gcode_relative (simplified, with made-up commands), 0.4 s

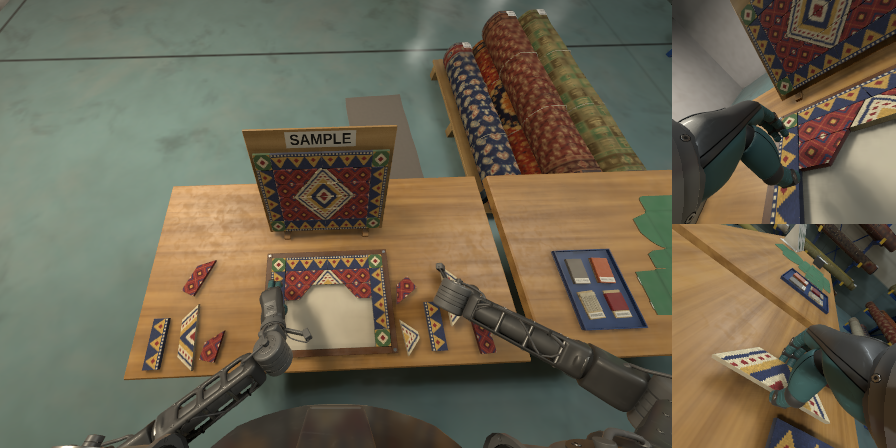R 270 -398 838, 0 0 -100, 4 -100 0, 45, tips 15 17 124, 23 76 125, 6 76 125, -10 41 61. L 261 178 862, 17 6 -98, -93 -33 -18, 56, tips 15 -11 125, 24 -82 126, 7 -82 126, -10 -41 65. Base. Head 0 69. Camera 216 0 1628, 36 0 -93, 0 -100 0

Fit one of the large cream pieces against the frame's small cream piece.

T1 G91 G1 X1.0 Y65.4 Z19.1 A-1.9 B-0.3 C21.5 S30.1
T1 M100 (ring) 0.0 1.2 -2.8
T2 G91 G1 X-27.8 Y69.3 Z0.3 A-0.9 B2.3 C25.6 S56.3
